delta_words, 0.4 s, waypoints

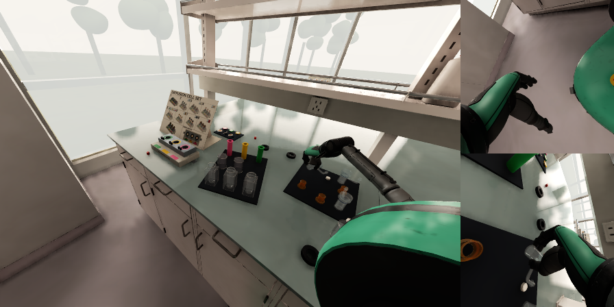R 420 431 596, 38 91 17, -41 0 91, 24, tips 15 27 124, 24 66 125, 6 65 125, -10 41 57, -22 41 51. L -312 924 -182, -7 98 -20, 47 -14 -87, 96, tips 15 12 123, 21 -106 124, 4 -106 125, -13 -107 122, -28 -104 102. Base. Head -32 28. Camera 1343, 3 54 84, 100 -5 0

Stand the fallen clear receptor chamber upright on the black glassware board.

R left 10 up 2 near 12 cw 18 close 15t502520494i499489497m499492496r500502499l500501500 L right 0 B500500500
